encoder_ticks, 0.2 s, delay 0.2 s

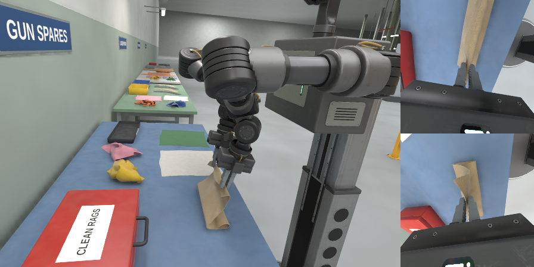R joints 88 2 -116 129 -71 -32 127, 352 -49 943, 21 13 -97, -98 4 -21, 8. L joints 91 11 -123 134 -63 -35 114, 358 104 942, 20 -14 -97, -98 4 -21, 8. Torso joints 844. Base. Camera 587 791 1351, -18 -93 -32, -98 17 7
3050,2067,724,3521,1238,1681,3491,8,3085,2170,653,3573,1335,1650,3348,8,844,0,0,2048

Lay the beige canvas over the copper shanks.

3026,1964,621,3552,1240,1584,3633,7,3026,2085,585,3611,1284,1521,3493,6,846,0,0,2048
